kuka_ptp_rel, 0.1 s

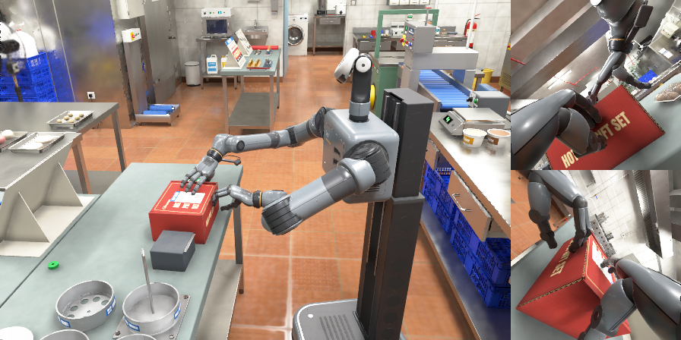R joints 16 58 -19 117 69 -44 -36, 601 -204 96, 48 8 -87, 38 88 28, 96, tips 17 -36 108, 32 128 107, 6 131 108, -20 130 104. L joints 68 27 -107 104 -31 -88 120, 518 -110 79, 77 -20 -61, -59 15 -79, 24, tips 17 -26 124, 25 -67 124, 6 -66 125, -14 -67 121. Torso joints 598. Base. Camera 527 1230 852, -10 -90 -43, -99 12 -2

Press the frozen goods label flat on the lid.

R: PTP_REL {A1 -1.60, A2 0.58, A3 0.57, A4 2.06, A5 -1.03, A6 0.19, A7 1.27}
L: GRIP(24.5)
